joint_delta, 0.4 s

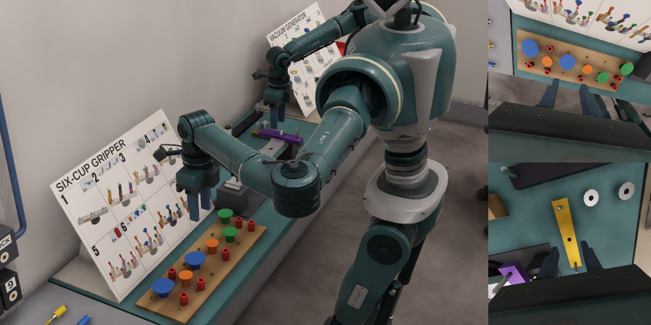R joints 80 50 -103 101 -101 72 -127, 443 -241 66, -1 0 -100, 0 -100 0, 42. L joints -28 81 26 121 -98 92 -152, 324 420 171, 0 0 -100, 2 -100 0, 40. Torso joints 491. Base. Camera -351 1486 1027, 40 -76 -50, -88 -47 0

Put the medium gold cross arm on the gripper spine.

R463480487469469465504500
